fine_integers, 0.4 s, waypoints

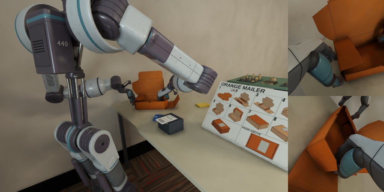R 714 -80 31, 46 13 -88, -27 96 0, 0, tips 20 47 152, 32 64 153, 6 64 153. L 546 135 71, 16 -28 -95, -90 -44 -2, 65, tips 22 -21 155, 29 -105 156, 6 -108 154. Base. Camera -433 -581 481, 81 50 -29, 50 -86 -9
71357,-8037,3093,-3638,26211,888,0,1957,4707,15207,3244,6412,15286,637,6361,15314,54561,13491,7088,25033,-15699,4351,6506,2218,-2096,15505,2898,-10480,15597,574,-10806,15408,0,0,0

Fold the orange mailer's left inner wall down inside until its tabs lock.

71101,-8143,1075,-3756,26416,857,0,2493,7653,13998,2879,4828,14571,685,5378,14872,55746,14554,7123,23932,-16828,4083,8669,2156,-471,15340,2963,-11074,15478,572,-11194,15414,-8,5,0
